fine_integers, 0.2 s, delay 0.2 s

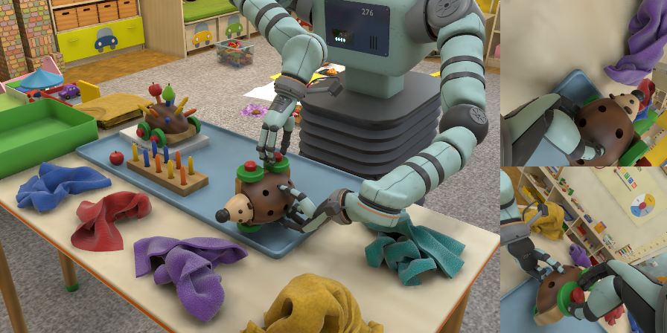R 589 117 164, 1 -2 -100, 100 4 1, 30, tips 13 18 104, 20 61 105, 5 61 105. L 627 156 87, 10 -98 20, -2 19 98, 34, tips 13 -7 104, 13 -69 105, 6 -38 53. Base. Camera 1278 658 609, -66 -58 -47, -66 75 -1
58856,11663,16414,21652,22442,-119,2986,1259,1824,10425,1962,6075,10517,548,6066,10510,62659,15609,8676,13723,722,908,3419,1332,-670,10415,1346,-6938,10511,558,-3760,5298,0,0,0

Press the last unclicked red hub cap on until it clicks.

58946,11647,16246,21656,22429,-97,2495,1261,2122,10424,1962,5776,10517,548,5667,10511,62633,15594,8721,13708,668,956,1909,1232,-3281,9930,1519,-4756,10250,559,-3766,5295,-5,9,1
